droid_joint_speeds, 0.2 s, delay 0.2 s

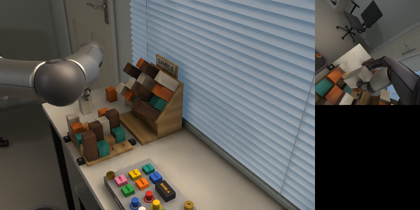R joints 120 68 56 134 -66 -45 -34, 343 -72 897, 1 1 -100, 7 100 1, 31, tips 13 16 104, 20 60 105, 5 60 105, -8 35 47. Torso joints 705. Base. Camera 49 -951 1390, 48 71 -51, 83 -56 0

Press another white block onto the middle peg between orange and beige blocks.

[-0.01, 0.00, -0.02, 0.01, -0.03, 0.02, -0.01, 0.80, 0.000, 0.000, 0.000, 0.000, 0.000, 0.000, 0.000, 0.000, 0.000, 0.000, 0.005, -0.004, 0.000, 0.000, 0.000, 0.00]
